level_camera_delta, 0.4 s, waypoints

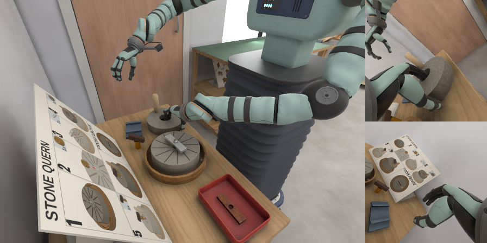R -211 271 656, -17 95 -25, -53 -31 -79, 40, tips 13 13 104, 18 66 105, 4 65 105. L -29 429 587, -20 96 21, 68 29 -68, 62, tips 13 -2 105, 18 -77 105, 4 -77 105. Base. Camera 1262, 0 58 81, 100 -1 0

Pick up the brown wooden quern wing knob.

R500500500500500500499t500500500i500500500m500500500 L500508500500500500492t500494500i500503500m500500500 B500500500
